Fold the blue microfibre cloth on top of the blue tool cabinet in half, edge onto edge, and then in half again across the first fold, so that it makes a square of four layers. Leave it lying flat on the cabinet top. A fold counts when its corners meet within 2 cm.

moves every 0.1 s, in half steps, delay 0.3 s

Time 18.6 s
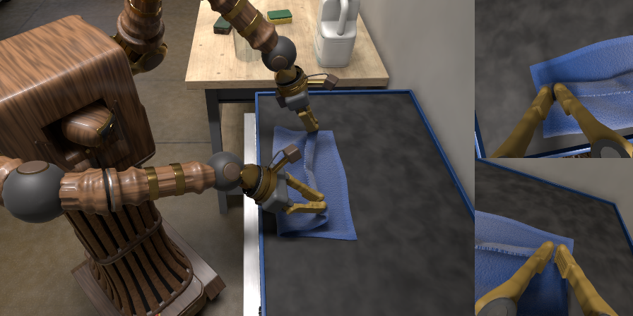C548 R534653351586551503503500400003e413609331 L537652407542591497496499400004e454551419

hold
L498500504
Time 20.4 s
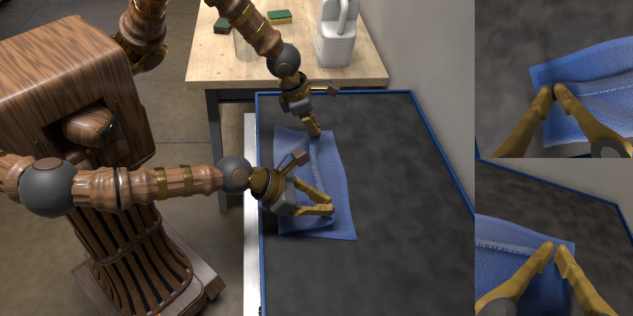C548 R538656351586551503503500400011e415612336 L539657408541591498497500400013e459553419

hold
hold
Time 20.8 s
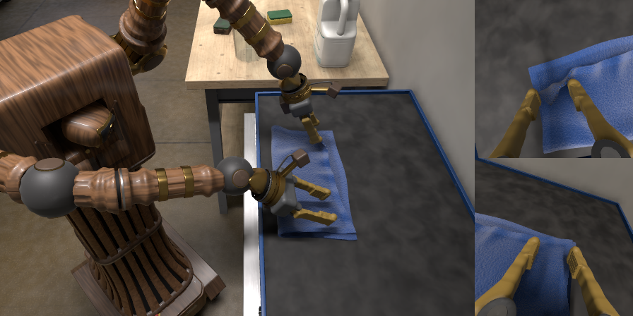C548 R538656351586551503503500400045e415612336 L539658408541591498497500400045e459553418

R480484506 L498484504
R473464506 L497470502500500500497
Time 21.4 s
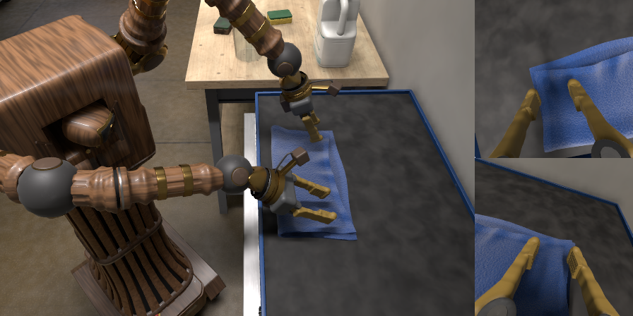C548 R537653351586551503503500400045e414608333 L539655408541591498497500400043e457552418

R403432474501510516500 L488484428501498531500
R398440467502512518500 L487490422501500533497
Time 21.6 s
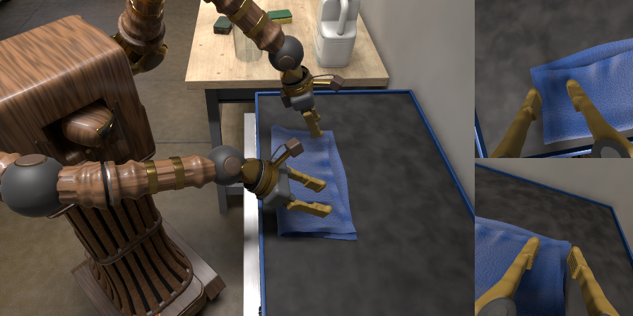C548 R531645350586551502502500400045e409600328 L538650406537593499497500400041e455552416

R395448462502512521500 L485492416500500532500
R393454456503514522500 L486494411500500529500
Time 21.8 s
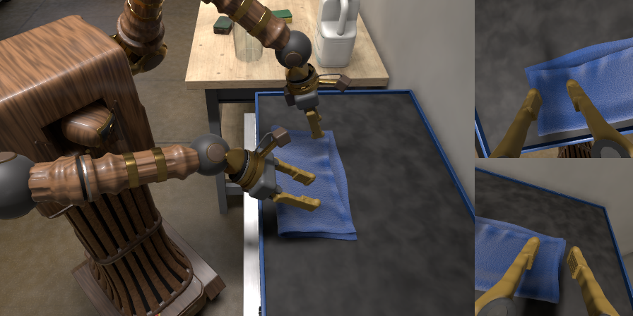C548 R524638348585553501500501400045e403593323 L538648400529596500498500400041e456555413

R391462453502516525500 L485496406500500522500
R392468450503516527500 L485498402500500514500
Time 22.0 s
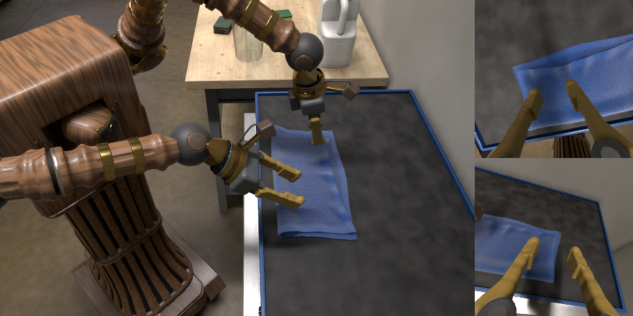C548 R513632344581558497496501400045e397586319 L536647391516599500498501400038e458558410

R391474448504516528500 L485502399498500508500
R388478445504518528500 L486506401
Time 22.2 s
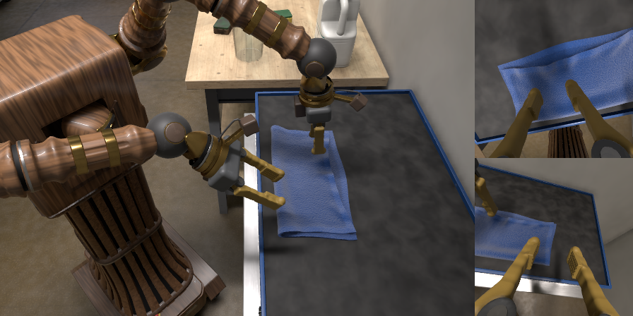C548 R506629341578562495492502400045e390581316 L536647384510599501498501400038e461562407

R388484445504518531500 L488514402
R388488445504518531500 L486518408
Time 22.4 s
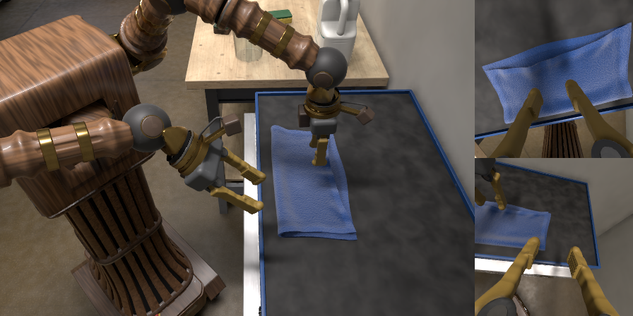C548 R497626336573568492487502401045e383577313 L535647375506600501498501400038e462566403

R391492445504518531500 L487522412
R399494447504516528500 L487522420
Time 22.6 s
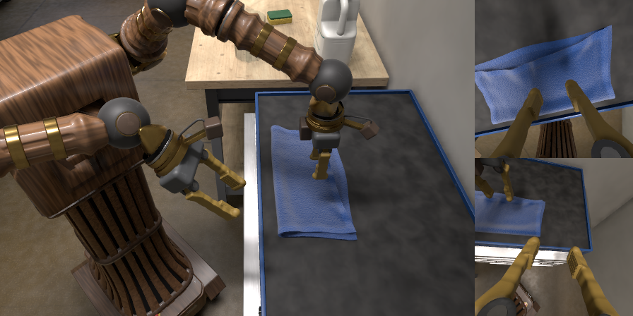C548 R485624329564576488480502402045e377575310 L534648364505600501498501400038e463570399

R419496458503514522500 L488520438
R442500471503510515500 L489514462
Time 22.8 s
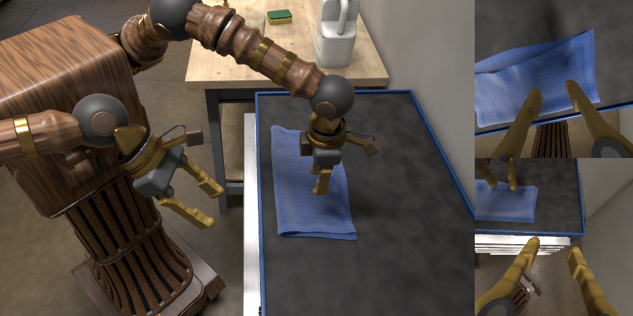C548 R478624326559580486476501403045e371573308 L533650357505600501498501400038e464575396

R467500486501506509500 L492508484
hold
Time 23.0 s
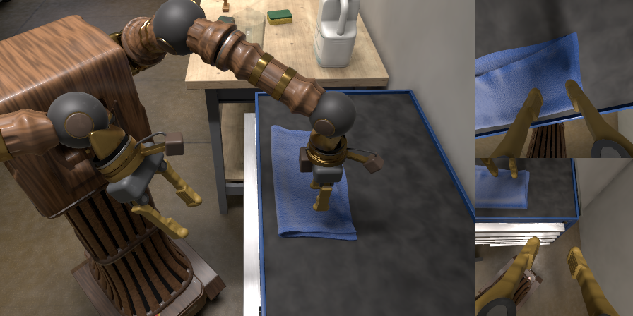C548 R469623321552584485471500404045e366573306 L532652350505600501498501400038e465580393

hold
hold
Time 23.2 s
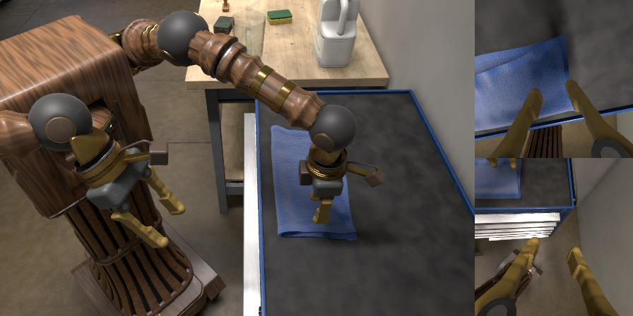C548 R464623318548586484469500405045e363572306 L532653346505600501498501400038e466581392

hold
hold
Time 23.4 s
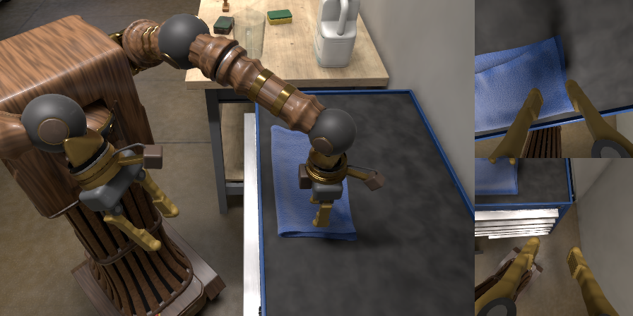C548 R463623318547587484468499405045e363572306 L532653346505600501498501400038e466582392

hold
L495498503
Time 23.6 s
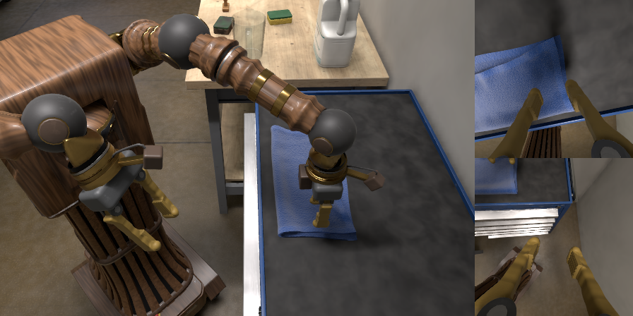C548 R463623318546587484468499405045e363572306 L532653346505600500498500400038e466581392

R499498503
L495498503
hold
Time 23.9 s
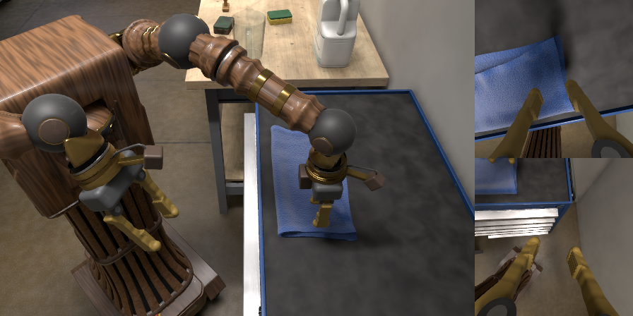C548 R464623318546587484468499405045e363572306 L532653346505600500498500400038e466582392

L494498506
hold
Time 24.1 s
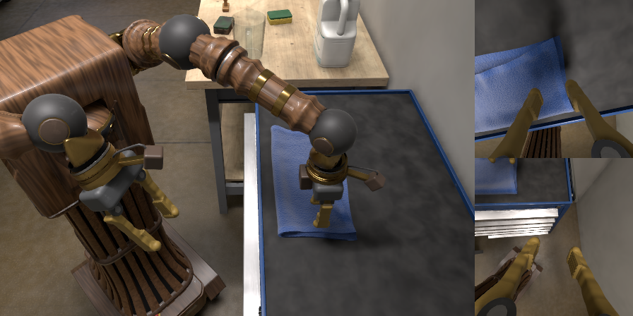C548 R464623318546587484468499405045e364572306 L532653346505600500498500400038e466582392

hold
L493512507
L492528510
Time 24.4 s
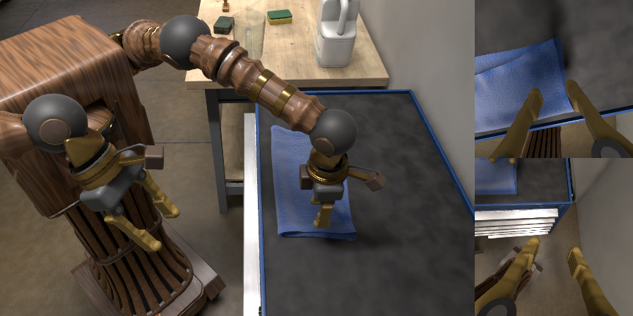C548 R464623318546587484468499405045e364572306 L532653346505600500498500400038e466582392

L493544512
R498498504 L495548511
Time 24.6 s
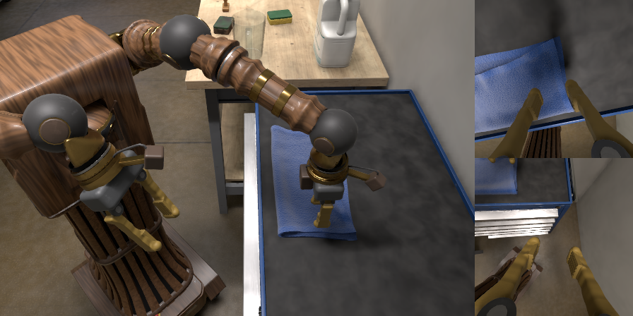C548 R464623318546587484468499405045e364572306 L532654346505600500498500400038e466582392

L494544509
L493534507
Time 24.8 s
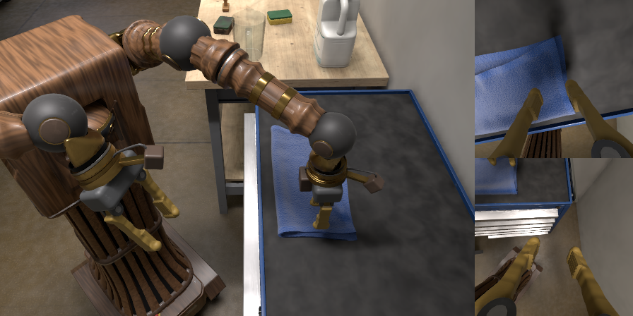C548 R464623318546587484468499405045e364572306 L532657346505600500498500400038e466583392

L494524506
L493514504
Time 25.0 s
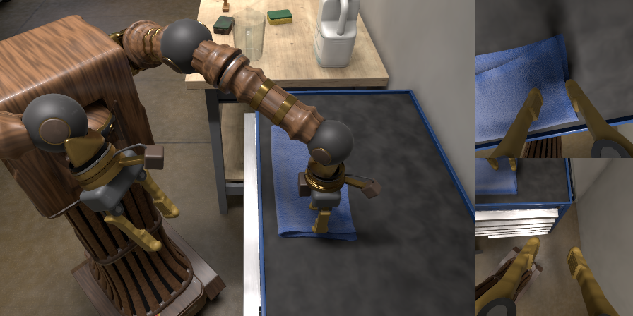C548 R464623318546587484468499405045e364572306 L532662347505600500498500400038e467584392

L493506504498500501497
L493504504
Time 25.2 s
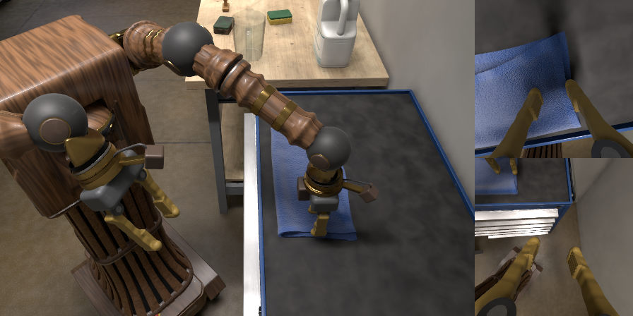C548 R464623318546587484468499405045e364572306 L532664347505600500498501400038e467585391

hold
hold
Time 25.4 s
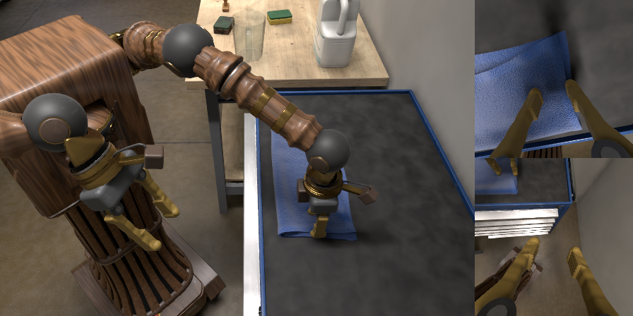C548 R464623318546587484468499405045e364572306 L532665347505600500498500400037e467585391

hold
hold
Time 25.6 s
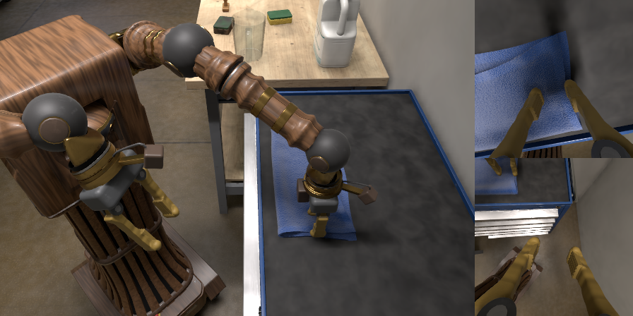C548 R464623318546587484468499405045e364572306 L532665347505600500498500400035e467585391

L496502505499500498495
L494504506
L496504508498500501490
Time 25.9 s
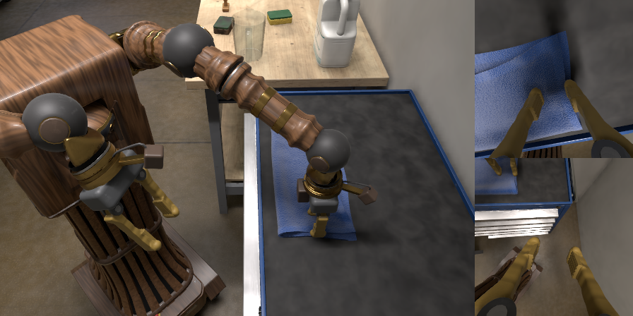C548 R464623318546587484468499405045e364572306 L532665347505600500498500400035e467585391

L494504509498500501490
L495502511498500501490
